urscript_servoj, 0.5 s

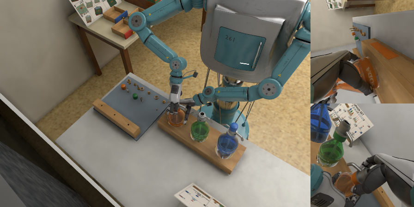R joints 64 54 -100 124 16 -61 81, 395 -178 929, 2 1 -100, 98 22 2, 61, tips 15 9 125, 24 85 126, 7 84 125. L joints 38 -4 -97 63 -35 -28 19, 392 -179 822, 81 -13 -57, 16 99 0, 89, tips 15 7 125, 21 -98 126, 4 -97 126. Torso joints 421. Base. Camera 970 132 1896, -46 -35 -82, -50 86 -9
servoj([1.1120, 0.9372, -1.7528, 2.1651, 0.2735, -1.0681, 1.4076]) # right
rq_move(94) # right
set_thumb([0.015, 0.009, 0.125]) # right
set_index([0.024, 0.085, 0.126]) # right
set_middle([0.007, 0.084, 0.125]) # right
servoj([0.6601, -0.0663, -1.6948, 1.1064, -0.6174, -0.4834, 0.3392]) # left
rq_move(18) # left
set_thumb([0.015, 0.007, 0.125]) # left
set_index([0.021, -0.098, 0.126]) # left
set_middle([0.004, -0.097, 0.126]) # left
set_torso([0.421])
set_base([0.000, 0.000, 0.0000])

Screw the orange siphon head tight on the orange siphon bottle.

rq_move(117) # right
set_thumb([0.015, 0.012, 0.125]) # right
set_index([0.024, 0.080, 0.126]) # right
set_middle([0.007, 0.077, 0.126]) # right
servoj([0.6607, -0.0665, -1.6950, 1.1061, -0.6146, -0.4847, 0.3383]) # left
rq_move(57) # left
set_thumb([0.014, -0.015, 0.128]) # left
set_index([0.021, -0.087, 0.128]) # left
set_middle([0.005, -0.084, 0.125]) # left
set_base([0.000, 0.000, -0.0001])
